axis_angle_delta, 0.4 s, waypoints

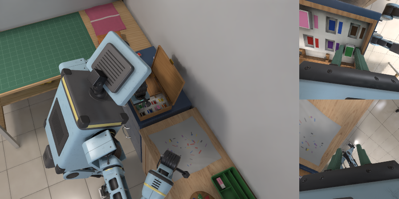R 295 -440 178, 1 0 -100, -64 -76 -1, 40. L 370 69 41, 1 0 -100, -100 0 -1, 30. Base. Camera 31 -759 1445, 25 50 -83, 91 -42 1

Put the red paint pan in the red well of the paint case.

left position: 0.1 0.2 0.9; gripper: 2.9
base: 0.0 0.0 0.0
